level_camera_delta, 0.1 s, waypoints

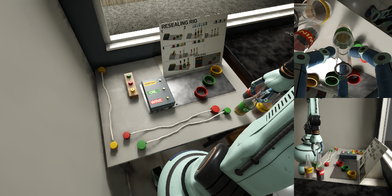R 505 533 334, 0 100 0, -96 0 -29, 28, tips 0 -24 147, 19 11 147, -18 11 146. Base. Head -17 59. Camera 698, 0 86 52, 100 0 0

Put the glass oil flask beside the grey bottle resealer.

R500499500500500500494t500505500i501500500m504498500 B499500500
